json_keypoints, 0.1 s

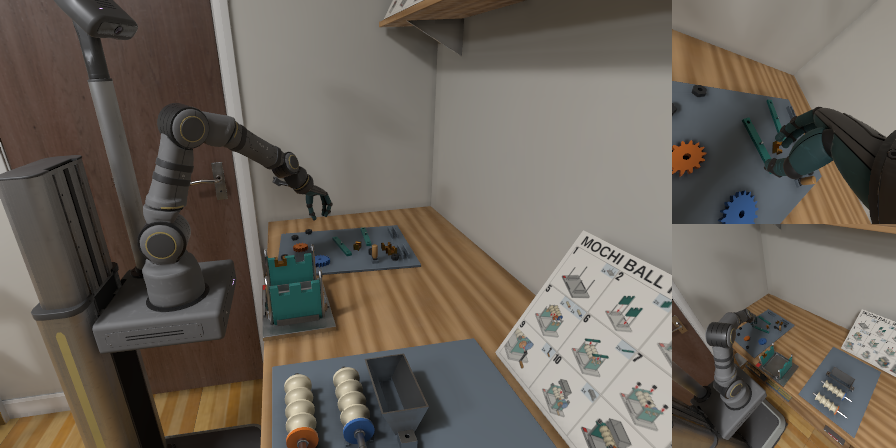R 445 274 964, 5 0 -100, 85 53 4, 27, tips 13 20 105, 20 59 105, 5 59 105. Base. Camera 362 -899 1391, 11 92 -37, 99 -13 -5
{"arm": {"points": [439.3, 273.8, 1083.8, 425.2, 262.0, 962.9, 464.9, 286.8, 965.0], "thumb": [12.9, 19.8, 105.0], "index": [19.6, 59.4, 105.4], "middle": [5.3, 59.1, 105.1]}, "base": [0.0, 0.0, 0.000]}

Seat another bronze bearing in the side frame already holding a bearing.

{"arm": {"points": [439.5, 273.2, 1083.8, 425.5, 261.6, 962.9, 465.1, 286.3, 965.0], "thumb": [13.1, 19.9, 105.0], "index": [19.6, 59.5, 105.4], "middle": [5.0, 58.4, 105.1]}, "base": [-8.1, 34.6, 0.000]}
